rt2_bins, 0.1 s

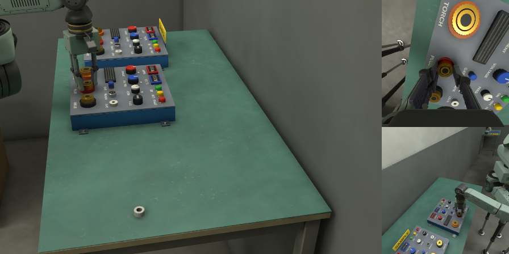R 496 192 82, 0 -1 -100, 100 2 0, 32. Base. Camera 148 -992 664, 43 74 -52, 87 -50 1

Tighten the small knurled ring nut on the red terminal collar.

0 128 128 128 128 128 91 253 128 128 128
